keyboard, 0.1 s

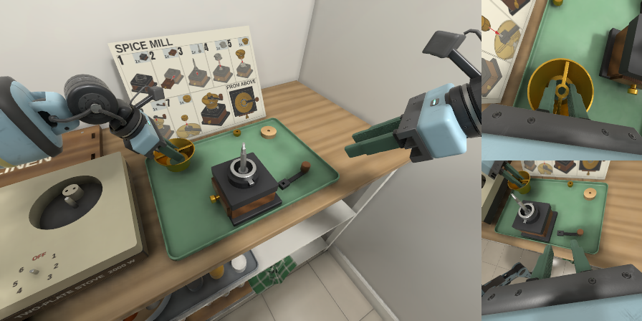R 202 221 253, -51 76 41, 62 0 78, 32. L -170 350 364, 43 87 26, 53 -1 -85, 21. Base. Head -2 46. Camera 418, 0 72 69, 100 0 0

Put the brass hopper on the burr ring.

L> d6 r11 s3 q4 x20
